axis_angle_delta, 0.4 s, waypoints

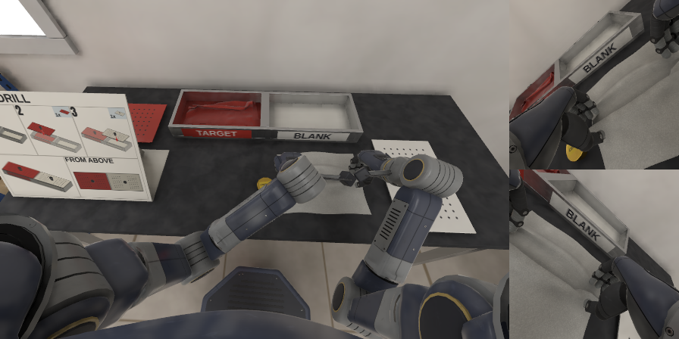R 439 -267 39, 2 1 -100, 99 12 2, 28, tips 15 26 124, 21 68 125, 4 68 125, -13 69 122, -27 71 109. L 415 -77 39, 2 -1 -100, -100 -2 -2, 30, tips 15 -24 125, 21 -69 125, 4 -69 125, -13 -70 122, -28 -72 109. Base. Head 5 57. Camera 102 5 573, 53 5 -84, 9 -100 0

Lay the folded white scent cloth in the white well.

right position: 0.0 0.0 -2.3; rotation: -0.19 -0.96 0.20 0.2; gripper: 2.8; thumb: 0.0 0.0 0.0; index: 0.0 0.0 0.0; middle: 0.0 0.0 0.0; ring: 0.0 0.0 0.0; little: 0.0 0.0 -0.1
left position: 0.0 0.0 -2.3; rotation: 0.00 0.08 -1.00 0.2; thumb: 0.0 0.0 0.0; index: 0.0 0.0 0.0; middle: 0.0 0.0 0.0; ring: 0.0 0.0 0.0; little: 0.0 0.0 0.0
